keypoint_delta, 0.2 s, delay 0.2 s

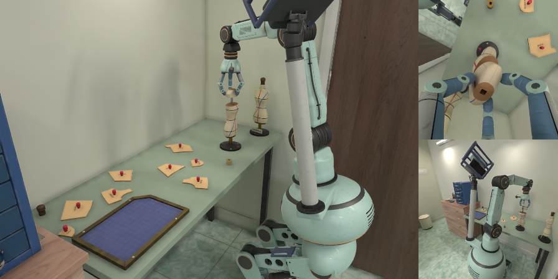R 98 353 1408, 2 100 0, -85 1 53, 46, tips 0 -33 147, 26 15 146, -26 15 146. Base. Camera 631, 0 39 92, 100 0 0

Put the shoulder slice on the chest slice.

R500506500487500508513500492t500512497i495492498m504492498 B500500500
